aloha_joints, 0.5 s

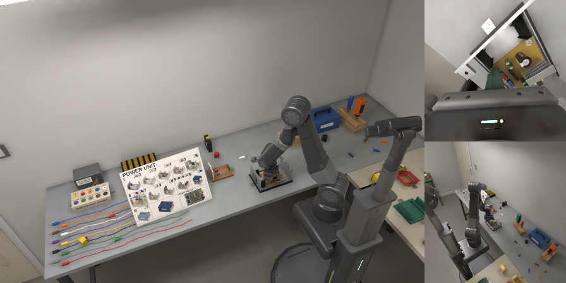R joints -41 36 116 0 28 166, 353 173 44, 0 0 -100, 82 -57 0, 0. Torso joints 502. Base. Camera -722 775 1470, 71 -20 -67, -34 -94 -8
[-0.722, 0.626, 2.033, 0.003, 0.484, 2.903, 0.00, 0.502, 0.000, 0.000, 0.000]

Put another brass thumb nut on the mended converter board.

[-0.716, 0.414, 1.989, 0.000, 0.737, 2.907, 0.19, 0.502, 0.000, 0.000, 0.000]
